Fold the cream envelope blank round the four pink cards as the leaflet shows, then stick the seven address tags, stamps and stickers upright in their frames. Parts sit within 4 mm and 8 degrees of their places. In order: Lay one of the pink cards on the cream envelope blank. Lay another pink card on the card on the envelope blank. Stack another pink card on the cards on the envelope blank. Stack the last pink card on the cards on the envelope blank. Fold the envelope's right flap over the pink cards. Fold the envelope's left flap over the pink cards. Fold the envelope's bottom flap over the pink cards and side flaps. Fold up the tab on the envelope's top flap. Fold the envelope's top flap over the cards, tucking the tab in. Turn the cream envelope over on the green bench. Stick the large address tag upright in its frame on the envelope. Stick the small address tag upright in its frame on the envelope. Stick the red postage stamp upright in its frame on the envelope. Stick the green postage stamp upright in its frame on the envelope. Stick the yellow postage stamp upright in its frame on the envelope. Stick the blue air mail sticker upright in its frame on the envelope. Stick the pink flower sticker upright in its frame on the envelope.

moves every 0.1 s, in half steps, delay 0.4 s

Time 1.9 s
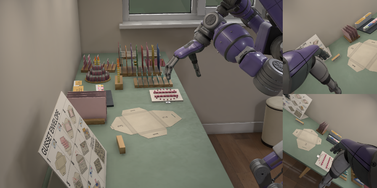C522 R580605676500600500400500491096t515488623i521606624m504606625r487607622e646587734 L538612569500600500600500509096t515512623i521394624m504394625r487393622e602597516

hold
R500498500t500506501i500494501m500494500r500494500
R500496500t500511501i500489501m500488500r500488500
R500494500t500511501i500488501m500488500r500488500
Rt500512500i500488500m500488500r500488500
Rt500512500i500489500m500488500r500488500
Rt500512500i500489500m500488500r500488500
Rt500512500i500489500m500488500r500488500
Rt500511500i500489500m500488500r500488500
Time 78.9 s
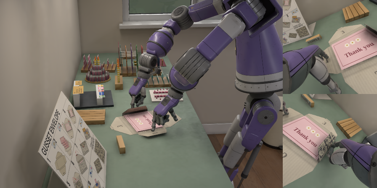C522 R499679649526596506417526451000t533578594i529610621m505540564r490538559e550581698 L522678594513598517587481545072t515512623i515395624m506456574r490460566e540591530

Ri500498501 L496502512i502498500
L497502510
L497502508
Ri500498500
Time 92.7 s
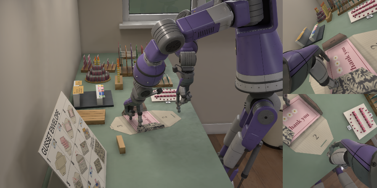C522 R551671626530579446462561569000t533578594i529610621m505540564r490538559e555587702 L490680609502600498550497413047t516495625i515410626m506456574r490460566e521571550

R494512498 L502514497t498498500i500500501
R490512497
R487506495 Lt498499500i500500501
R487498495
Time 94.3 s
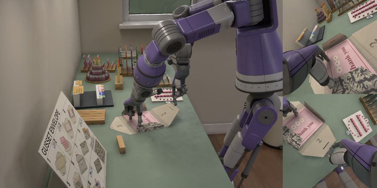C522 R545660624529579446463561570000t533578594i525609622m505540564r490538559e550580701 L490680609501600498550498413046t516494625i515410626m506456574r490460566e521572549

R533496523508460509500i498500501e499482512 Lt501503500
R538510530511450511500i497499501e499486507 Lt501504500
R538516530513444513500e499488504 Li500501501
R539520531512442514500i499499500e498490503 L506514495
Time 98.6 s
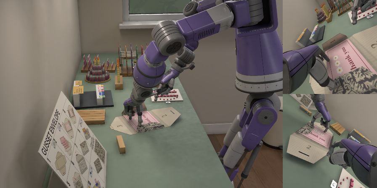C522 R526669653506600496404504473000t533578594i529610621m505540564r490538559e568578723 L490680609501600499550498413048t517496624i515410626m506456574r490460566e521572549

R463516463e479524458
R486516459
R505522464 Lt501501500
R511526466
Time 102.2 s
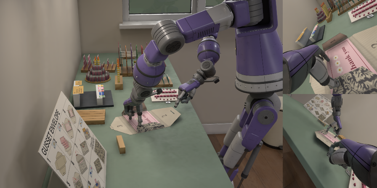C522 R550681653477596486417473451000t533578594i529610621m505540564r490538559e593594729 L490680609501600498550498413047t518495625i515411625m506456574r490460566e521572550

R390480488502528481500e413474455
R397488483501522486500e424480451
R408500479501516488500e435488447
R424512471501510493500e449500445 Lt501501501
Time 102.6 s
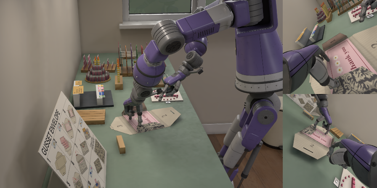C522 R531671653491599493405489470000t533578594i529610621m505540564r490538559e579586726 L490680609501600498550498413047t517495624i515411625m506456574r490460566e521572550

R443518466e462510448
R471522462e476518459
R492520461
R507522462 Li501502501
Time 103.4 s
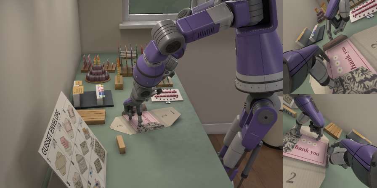C522 R505674641501600495401500485000t533578594i529610621m505540564r490538559e557585707 L490680609501600498550498413047t517495624i515411625m506456574r490460566e521572550

R502520494 L511506493512502507500
R501510496 L509504492518500509500t501502500i500499500
R502508494 L507504491520500510500
R504508495 L507504491518500509500
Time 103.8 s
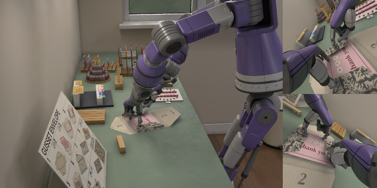C522 R507680636501600495401500485000t533578594i529610621m505540564r490538559e557591702 L490680609501600499549499413046t517495625i516412626m506456574r490460566e521572549

R504506495 L506504489515500509500t502503500
R502504501 L506506489
R498504506i501497501 L505508487t501505499i499499499
R497504510 L507508488
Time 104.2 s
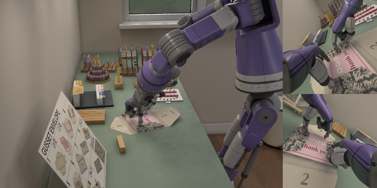C522 R507681635500600495401499486000t533578594i528611621m505540564r490538559e557593700 L490679609495599509549511413045t516494624i516412626m506456574r490460566e527578540

R495504513i501497501e495490503 L507508488t500508500
R495504513 L507506488t500509500
R493504515i498497501 L507506485t500510500
R495504516 L507508485
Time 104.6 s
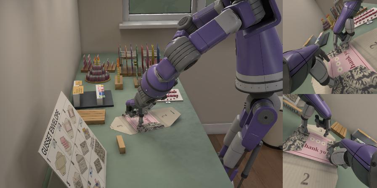C522 R507681635500600494401499485000t533578594i529611621m505540564r490538559e558593700 L491678607492599514548516414042t518491624i515411625m506456574r490460566e532583534

R495506516 L507508485t499511499
R497506510i497497502 L507510488
R499502507i497497502 L506510489t499512499
R502494504 L503508492t500512499
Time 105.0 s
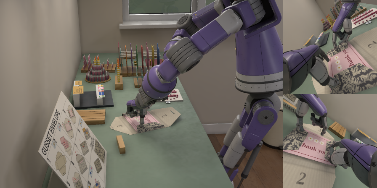C522 R507681637500600494401499485000t533578594i531610621m505540564r490538559e557592701 L492678606492599514548517414043t518491624i515411625m506456574r490460566e533583532

R503484502 L502508497
R504472498 L500508503t501512499
R505466497i500500499 L499508504t501510499
R505470497i501502499 L499508504t501508499
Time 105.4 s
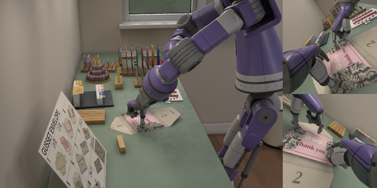C522 R506681639500600495401499485000t533578594i529610622m505540564r490538559e557591702 L492678604492599514548517414044t518493624i515411625m506456574r490460566e534583531

R504476498e494482508 L500508503t501505499
R501488498 L502508501t501502499
L501508498t501500500
R500500500 Lt502498500
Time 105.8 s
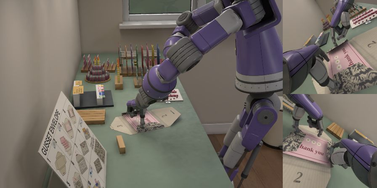C522 R507675639500600495401500485000t533578594i528608622m505540564r490538559e557589704 L492678605492599514548516414051t518499624i515411625m506456574r490460566e533583532

Lt502496501
R502500497 Lt501494500
R511494483497494500500
R523490464496488502500 Lt500494500
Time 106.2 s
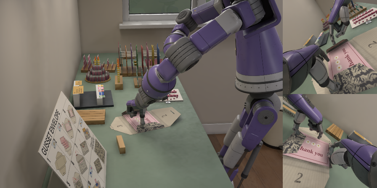C522 R507673639501600495401500485000t533578594i529610621m505540564r490538559e556586705 L491678606492599514548516414053t518501623i515411625m506456574r490460566e533583532

R530502445498482503500
R537516430501482506500e493526464 Lt499496500
R538524426501484506500e494532455 Lt499496500
R533528432501488506500e499534456
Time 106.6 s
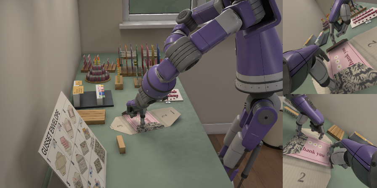C522 R509672636500600494402499483000t533578594i529610621m505540564r490538559e556586706 L492678605492599513549516414049t519497623i515411625m506456574r490460566e532582532

R526532447500492503500e502534458
R518532461e504530465 Lt500498501
R509520479e505518481
Re502506494
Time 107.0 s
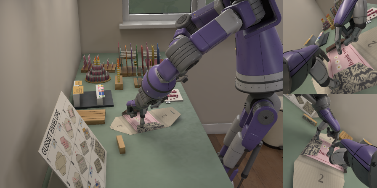C522 R517675622497600494404496471000t533578594i529610621m505540564r490538559e555591699 L492678605492599514549516414046t519494623i515411625m506456574r490460566e533583532

hold
hold
Le516520492
hold
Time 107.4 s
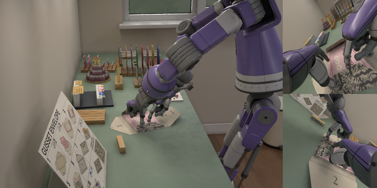C522 R520680615497600494405495469000t533578594i529610621m505540564r490538559e556597692 L492678606492599514548516414046t518494624i515411625m506456574r490460566e533583532

Lt501499501
hold
Le515520494
Lt500499500
Lt500499500
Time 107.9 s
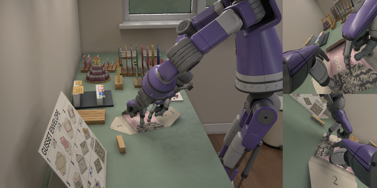C522 R520680615497600494405495469000t533578594i529610621m505540564r490538559e556597692 L492678606492599514549516414046t518494624i515411625m506456574r490460566e533583532

Le516520492
hold
Lt500499500e519522492
R498510499 Lt501500500
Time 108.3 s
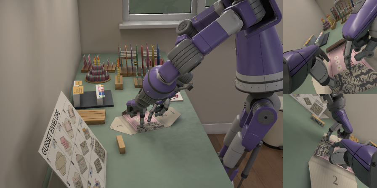C522 R520680615497600494405495469000t533578594i529610621m505540564r490538559e556597692 L492678606492599514549516414046t518494625i515411625m506456574r490460566e534584531

R500518497 L501508498500500500500
R502518497 L500508500488500493500
R501512498 L499510502474500485500e484500523
L498508503473500486500t500501500e482500526
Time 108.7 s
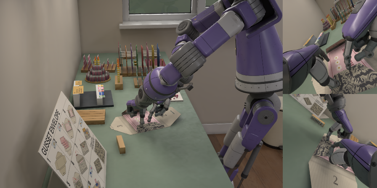C522 R520680615497600494405495469000t533578594i529610621m505540564r490538559e556597692 L492678606492599514548516414047t518495624i515411625m506456574r490460566e536587530

R501508498 L498504503480500490500e484498523
L496502502483500492500t497501500
Ri501499500 L496502502486500492500t497501500
L498504503485500491500
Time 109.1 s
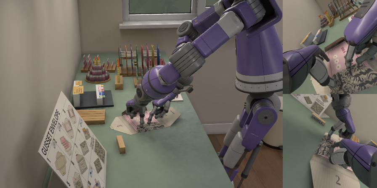C522 R520682615496600493405494469000t533578594i528611621m505540564r490538559e557599691 L492679606498600505549505413046t518494624i515411625m506456574r490460566e535587533

R501508498i501498500 L500506500485500491500
R504508495 L501508498488500493500
R505508491 L501510496491500495500i501498501
R507506488i502497501
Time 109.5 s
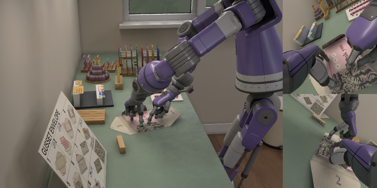C522 R520683615495600493405493469000t533578594i528611621m505540564r490538559e557599691 L491679606505600492549491413047t516495624i515411625m506456574r490460566e532586537

R508506486
R508506483
R508506483i504496502 Li501497500
R508508483
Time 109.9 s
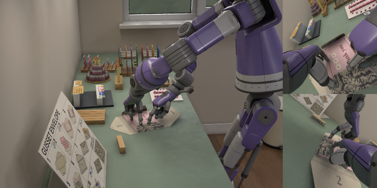C522 R520683614495600493405493470000t533578594i527611620m505540564r490538559e558600690 L491678607508599485548483414046t515495624i515412625m506456574r490460566e530585540

R507508485i504496502 Li501496500
R506508489
Ri503496502 Li500496500
R502506497
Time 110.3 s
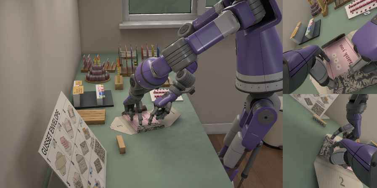C522 R521683612495600493405493470000t533578594i527611620m505540564r490538559e558601689 L491678607508599485548483414046t515495624i515412626m506456574r490460566e530585540

Ri501495502 Li500496500
Ri501496502 Li500495500
Ri500496501
Ri500497501
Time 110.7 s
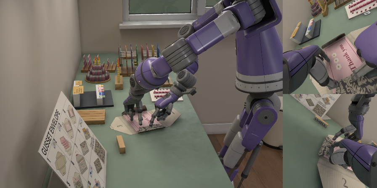C522 R522683610495600493405493470000t533578594i530611621m505540564r490538559e558601687 L491678607508599485548483414046t515495624i515412626m506456574r490460566e530585540

R502506501i500498501 Li500495499
R499506504i499496502
R497506508 Li500495499
R496506512i499498501
R494506518e494490508 Li500495500
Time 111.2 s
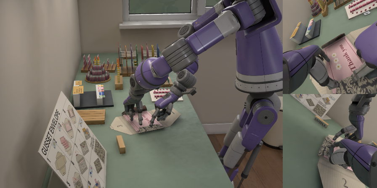C522 R522683609495600493405493469000t533578594i530611621m505540564r490538559e558601687 L491678607508599485548483414047t515495624i515412626m506456574r490460566e530585540

R491506521e494488511
R490500523i497497501e495488513
R490490523e495486516
R484474530501504498500i496498500e492474527
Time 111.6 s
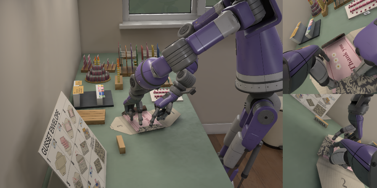C522 R522683610496600493405493469000t533578594i532611621m505540564r490538559e558601688 L491678607508599485548483414047t515495624i515411625m506456574r490460566e530585540

R473458545501506498500i498498500
R464454566501508498500i500501499
R455458584500512500500
R450472593498512499500e509458557 Li499495499
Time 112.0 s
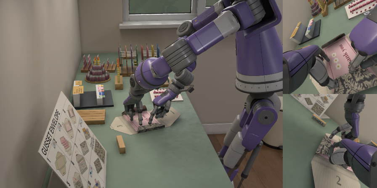C522 R520681615496600493405494469000t533578594i529609622m505540564r490538559e557599691 L491678607508599485548483414047t515495624i515411625m506456574r490460566e530585540

R451490586498512499500e507466543
R463512560i500501500e507486521
R479528530501504498500
R496532502 Li500495500
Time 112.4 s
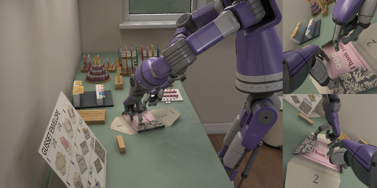C522 R512672629495600494403494476000t533578594i529609621m505540564r490538559e556590701 L491678607508599485548483414047t515495624i515411625m506456574r490460566e530585540

R505532484
R509532479
R504530485
R502528491
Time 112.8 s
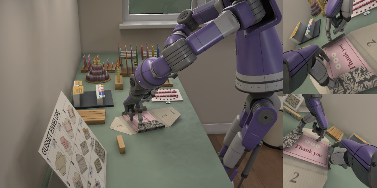C522 R506674640496600494402495480000t533578594i529610621m505540564r490538559e558587707 L491678607508599485548483414047t515495624i515411625m506456574r490460566e530585540

R500524500
R497516508
R495512513
R496510512501502498500 Li500496500
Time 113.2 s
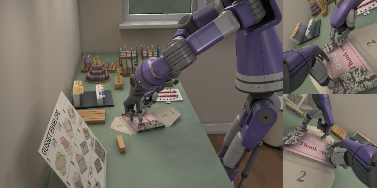C522 R507681637496600494402495480000t533578594i529610621m505540564r490538559e558592703 L491678607508599485548483414047t515495624i515411625m506456574r490460566e530585540

R497510508i498499501
R501510498i498498501
R505508491 Li500496500
R509500489i498498501
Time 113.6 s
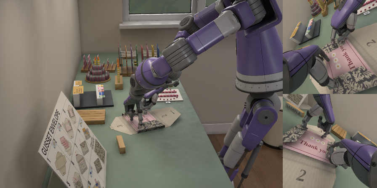C522 R507682637494600493402493480000t533578594i530611621m505540564r490538559e560594702 L491678607508599485548483414047t515495624i515410625m506456574r490460566e530585540

R513490493501498496500i499497501e490486503 Li500496500
R523476506501492498500i500496501
R540464521502486501500i500498500 L504514495498500499500
R570466534499480504500i501501500 L504514495500500500500
